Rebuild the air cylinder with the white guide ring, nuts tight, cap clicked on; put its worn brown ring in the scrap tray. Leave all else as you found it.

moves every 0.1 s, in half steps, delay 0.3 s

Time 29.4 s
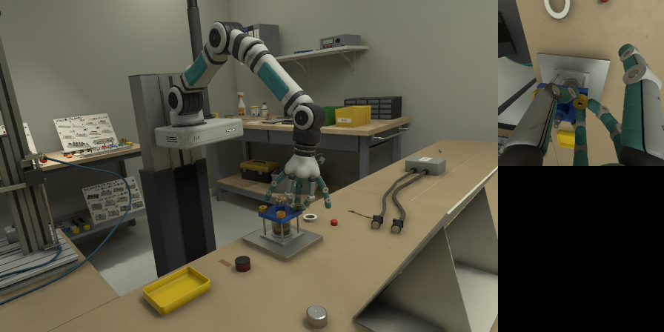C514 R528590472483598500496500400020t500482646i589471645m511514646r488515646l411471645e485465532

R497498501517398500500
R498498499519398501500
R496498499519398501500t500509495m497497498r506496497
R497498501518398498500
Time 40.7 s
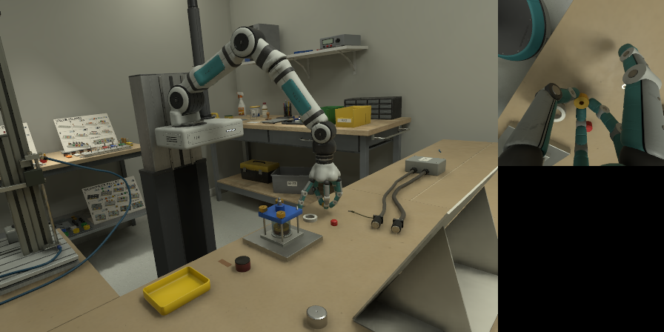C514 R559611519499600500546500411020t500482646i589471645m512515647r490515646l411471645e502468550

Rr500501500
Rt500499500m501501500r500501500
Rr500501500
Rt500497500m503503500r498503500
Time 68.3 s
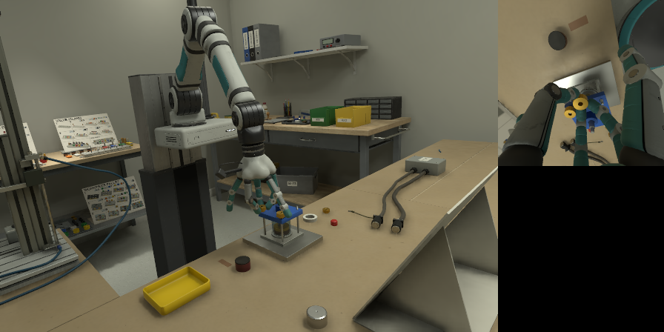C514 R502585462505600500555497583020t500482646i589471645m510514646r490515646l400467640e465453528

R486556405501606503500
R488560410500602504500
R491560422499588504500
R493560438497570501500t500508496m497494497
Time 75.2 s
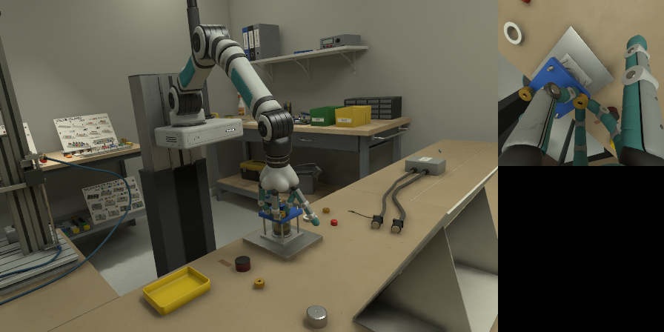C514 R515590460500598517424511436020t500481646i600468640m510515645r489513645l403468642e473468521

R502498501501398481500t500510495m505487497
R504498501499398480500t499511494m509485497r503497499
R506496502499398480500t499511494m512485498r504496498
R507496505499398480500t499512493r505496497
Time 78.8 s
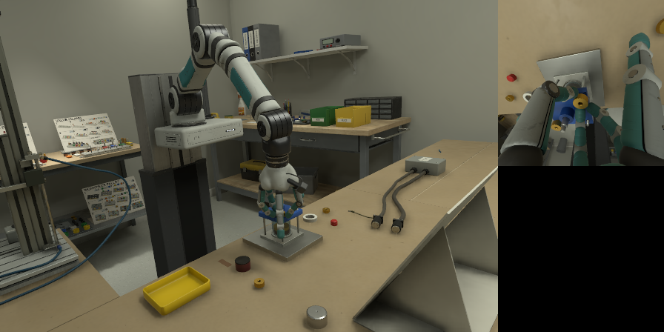C514 R515590460501598517413493548025t500479646i605466636m509519646r488516645l396467637e473468521

Rt500502499m497497498r501499500l498499498
R499498502500500500500t500506496i496501504m495494496r504495497l501500500
R499498504t500508494i494502505m494492495r505493496l505501504
Rt500506496i494502505m495493496r503496497l507502506
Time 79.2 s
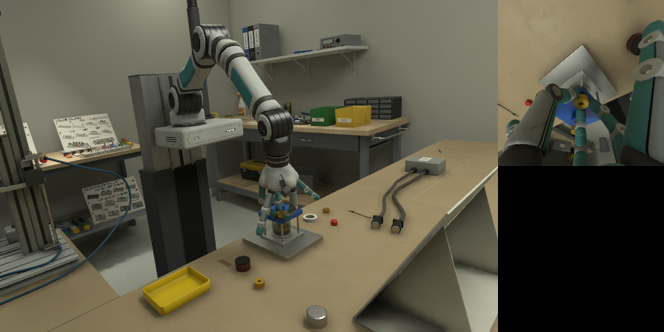C514 R515590460501598517436487575024t500482647i613464629m512516647r487518646l389464631e473468521

R497498501501492498500t500506497i494502505r502497499l506502504
R497498501498456493500i494502505m495494497l504501503
R499496502499420487500i494502505m495495497r502498499l503501502
R499496504500402483500i494502504m496494497r504498498l505502503
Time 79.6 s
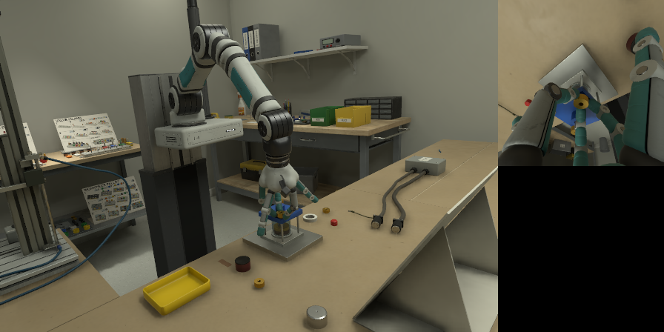C514 R515590460501598517435487575021t500482646i607466634m511515646r489515645l396466637e473468521

R499498504501398481500t500508496i495501503l504501502
R499498502499398480500t500509496m496493496r504497498l504501502
R499498502498398482500i496501503l505502503
R499498504498398482500i496502503l505502503
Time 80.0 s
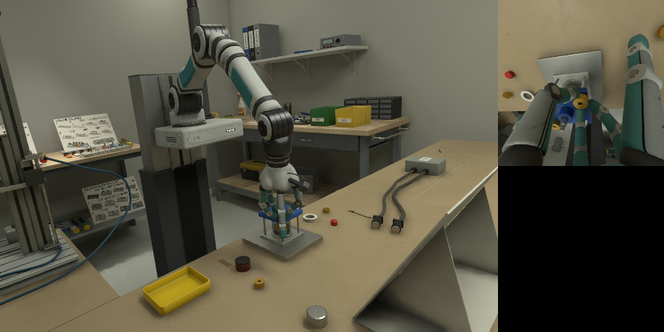C514 R515590460501598518403496525021t500482646i600468640m510515646r488515645l402468641e473468521

R499498504499398480500t500509495i497501501m496493497r503498499l505502502
R497498501501400481500i502499499
R497498501500400483500i501499499l503501501
R499498504498398482500i499500500
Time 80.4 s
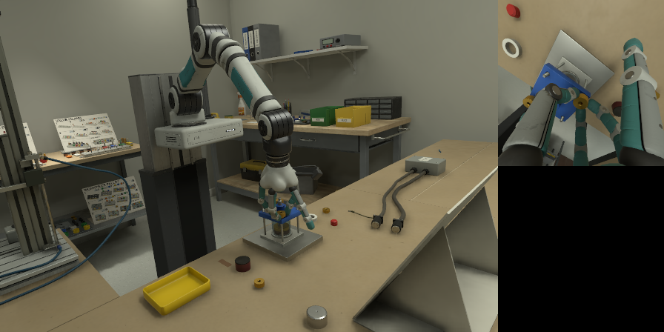C514 R515590460501599517413509451020t500482647i596469643m510515646r489515645l407470644e473468521

R499498504499398480500i501500499m497492497
R497498501501398481500
R497498501500398483500
R499498502500398483500
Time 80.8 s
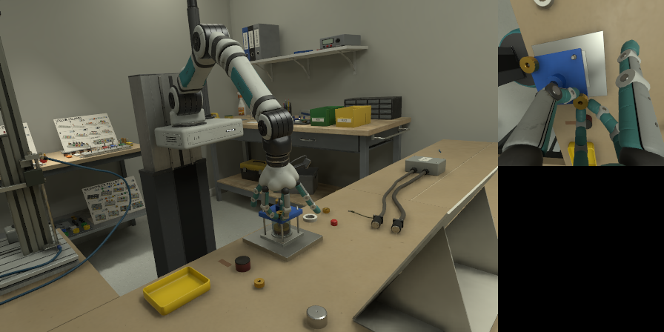C514 R515590460501599517473516405020t500482646i593470645m510515646r489515645l410471645e473467521

R499498502500398483500
R497498501500398483500
R497498501498398482500
R497498501498398482500
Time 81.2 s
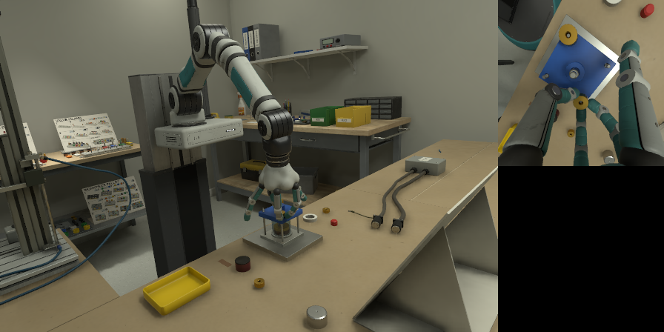C514 R515590460501598517549515414020t500482646i594469644m511515647r490515645l411471645e473468521

R499498502500398483500
R499498502500398483500m496491495r501497499
R499498502501398481500
R499498502499398480500
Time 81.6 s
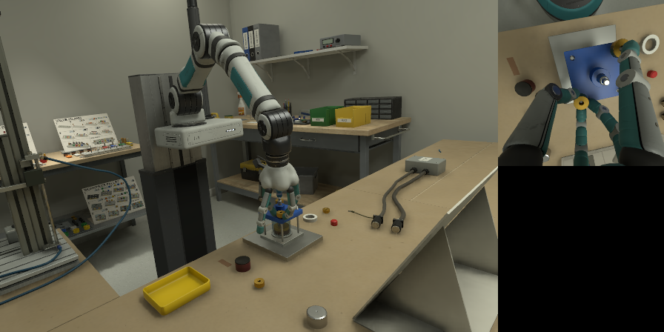C514 R515590460501599517596504472020t500483646i594469644m511515647r490515645l411471645e473467521

R499498502498400482500
R499498502498400482500t500507496m497492495
R499498502498398482500t500503499i502499499m499496498r501499499
R499498502498398482500t500499500i501500500m501500500r500500499
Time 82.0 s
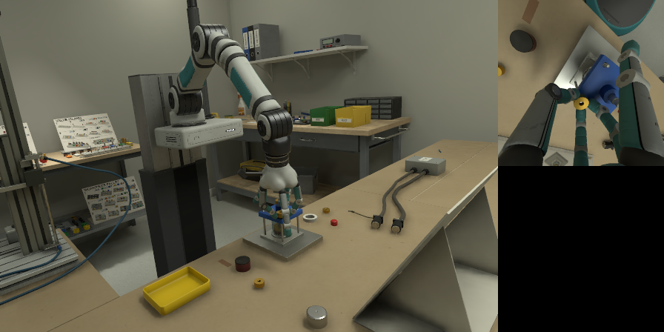C514 R515590460501598517588491547020t500483646i594469644m511515647r489515646l411471645e473468521

R499498502500436489500r500500499
R499498502501516503500t500499500m501500500
R499500502501578513500t500499500m501501500r500501500
R499498502502600518500t500498500i504498497m501503500r499502501l496499498
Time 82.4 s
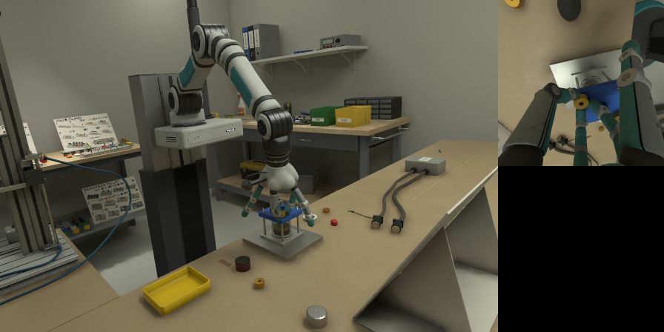C514 R515590460501599517533484593022t500482646i594469644m511516647r488516646l411471645e473467521

R499498502502602518500t500497500m502503500r498503501
R497498501500602517500
R497498501500602517500i507498496m501502499r499501500l493497496
R497498501502602518500t500499500i512497492l489496493
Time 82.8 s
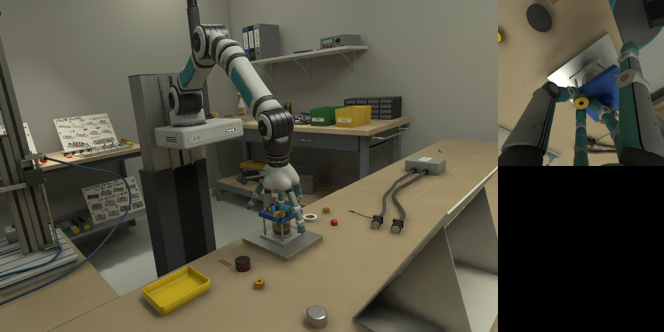C514 R515590460500598518577489562026t500479646i594470644m513517647r488517646l409471644e473468521

R499498502502602518500i516495488l488496492
R499498502500602517500i511496491l489497492
R497498501500602517500i505498496l492497494
R497498501502602518500i504499497m500499500l494498495
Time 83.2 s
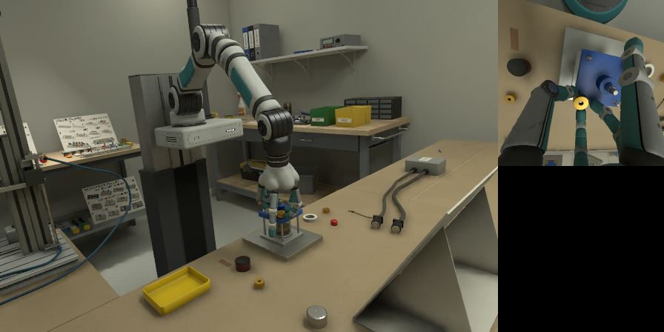C514 R515590460501598518600501490030t500477646i600468640m514519647r486519646l400467639e473468521

R498498499502602518500l495498496
R500498500502600518500i504499497
R499498502500600517500i504499497
R499498502500602517500i504499496
